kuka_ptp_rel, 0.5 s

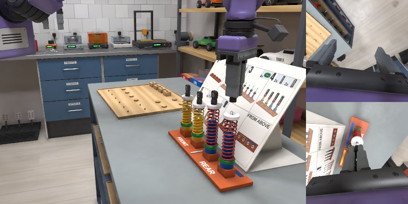R joints 154 57 -79 55 41 -78 -148, 133 -825 1051, 0 0 -100, -98 21 0, 8. L joints 155 13 23 102 -4 -72 49, 490 166 1153, 0 0 -100, 0 100 0, 94. Torso joints 837. Base. Camera -474 -966 1220, 82 48 -31, 50 -86 0

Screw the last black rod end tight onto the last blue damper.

R: PTP_REL {A1 -1.15, A2 1.88, A3 1.67, A4 0.07, A5 -1.16, A6 2.68, A7 -0.94}
R: GRIP(0.1)
